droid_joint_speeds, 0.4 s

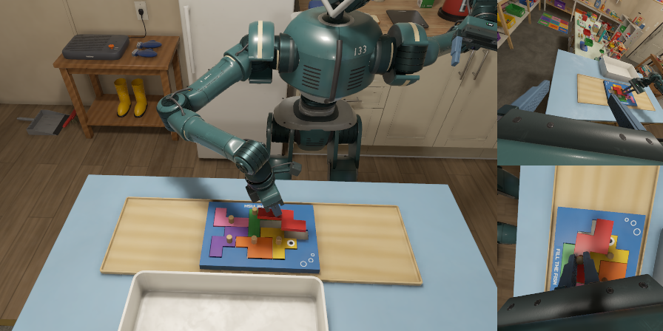R joints 72 46 -70 97 -86 87 -60, 464 -165 92, -9 31 -95, 95 32 1, 13. L joints 104 130 -40 144 -51 70 22, 237 331 385, 84 -23 -50, -17 -97 17, 110. Torso joints 403. Base. Camera 1092 -220 847, -72 -2 -69, -3 100 0

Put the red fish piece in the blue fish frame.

[-0.01, -0.03, -0.01, -0.01, 0.00, 0.01, -0.06, 1.00, 0.00, 0.00, -0.01, 0.00, 0.00, 0.00, 0.00, 0.00, 0.000, 0.000, 0.000, 0.000]
